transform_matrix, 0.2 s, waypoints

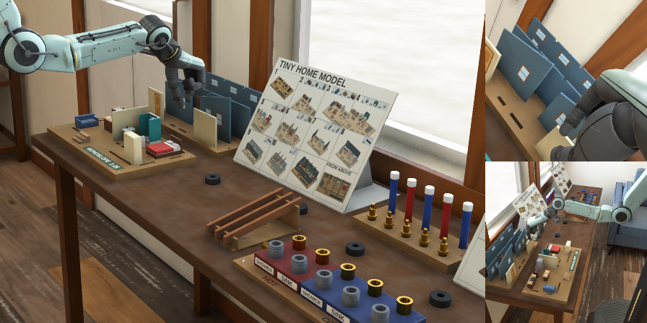R 336 597 123, 1 14 -99, 13 98 14, 6, tips 19 38 149, 21 75 150, 8 52 89, -13 48 79. Base. Camera 1340 -1194 721, -39 85 -36, 91 42 2
matrix: -0.992 0.128 0.011 0.336 0.128 0.982 0.136 0.597 0.007 0.136 -0.991 0.123; gripper: 0.006; thumb: 0.019 0.038 0.149; index: 0.021 0.075 0.150; middle: 0.008 0.052 0.089; ring: -0.013 0.048 0.079
base: 0.000 0.000 0.000

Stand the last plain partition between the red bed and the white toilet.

matrix: -0.959 0.278 0.045 0.353 0.282 0.948 0.147 0.606 -0.002 0.154 -0.988 0.123; thumb: 0.020 0.038 0.149; index: 0.021 0.074 0.150; middle: 0.008 0.053 0.089; ring: -0.013 0.048 0.080
base: 0.000 0.000 0.001
